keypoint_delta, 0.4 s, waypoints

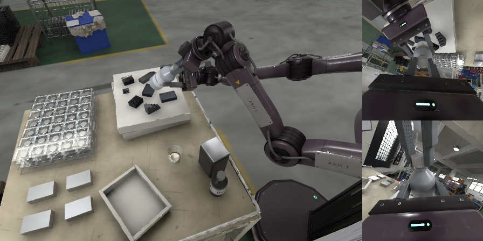R -65 455 623, -89 -29 -34, -15 -53 84, 58. L -22 408 601, -59 73 36, -29 22 -93, 27. Camera 683, -1 75 66, 100 1 0

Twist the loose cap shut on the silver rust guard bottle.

R500499500499495509501506493 L499500501499483533502518466
